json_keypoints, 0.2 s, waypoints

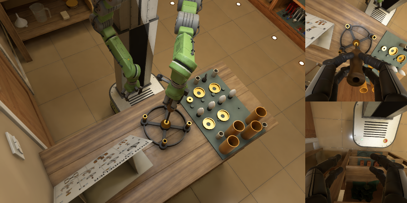R 172 -186 702, 0 0 -100, -8 100 0, 70, tips 18 -43 147, 18 43 147, -18 43 147, -18 -43 147. L 506 -178 1132, 2 1 -100, -42 91 0, 9, tips 19 12 146, 18 -13 147, -18 -12 146, -18 13 147. Base. Camera 833 -576 2029, -36 31 -88, 53 84 8
{"right": {"points": [171.9, -185.4, 821.6, 175.8, -230.6, 701.7, 168.5, -141.0, 701.4], "thumb": [18.4, -43.4, 146.9], "index": [18.4, 42.5, 146.8], "middle": [-18.4, 42.5, 146.8], "ring": [-18.4, -42.5, 146.8]}, "left": {"points": [503.6, -179.5, 1251.6, 500.2, -165.1, 1131.6, 512.2, -191.1, 1131.6], "thumb": [18.7, 12.0, 146.0], "index": [18.4, -12.7, 146.5], "middle": [-18.4, -11.9, 146.5], "ring": [-18.4, 13.4, 146.6]}, "base": [0.0, 0.0, 0.000]}

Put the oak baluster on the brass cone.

{"right": {"points": [171.7, -184.9, 821.7, 175.7, -230.5, 701.8, 168.3, -140.1, 701.5], "thumb": [18.4, -43.2, 146.9], "index": [18.4, 42.9, 146.8], "middle": [-18.4, 42.9, 146.8], "ring": [-18.4, -42.9, 146.8]}, "left": {"points": [504.0, -177.8, 1246.8, 502.1, -168.3, 1126.7, 510.5, -186.4, 1126.8], "thumb": [18.5, 8.8, 144.5], "index": [19.4, -6.5, 144.3], "middle": [-17.4, -6.0, 144.5], "ring": [-17.4, 5.4, 143.6]}, "base": [0.7, -0.5, 0.000]}
